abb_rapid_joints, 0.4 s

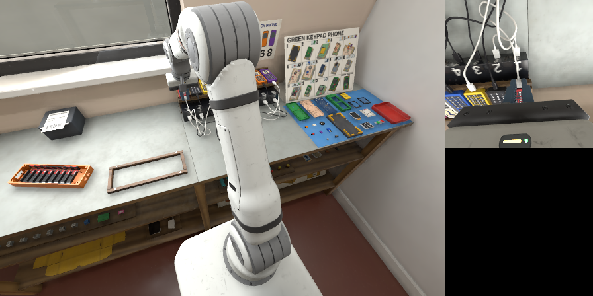R joints -1 25 91 -3 48 9, 671 6 113, 26 -3 -96, 11 99 -1, 11. Torso joints 325. Base. Camera -5 120 572, 59 -25 -77, -39 -92 0
MoveAbsJ [-1.3,25.3,91.4,-3.0,48.2,9.1], vmax, fine, tool0;
g_MoveTo 10.7;
Set_torso [325.2];
Set_base [0.0,0.0,0.0];

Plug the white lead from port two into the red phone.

MoveAbsJ [-1.3,25.4,91.4,-3.0,48.2,9.1], vmax, fine, tool0;
g_MoveTo 21.3;
Set_base [0.1,0.0,0.0];
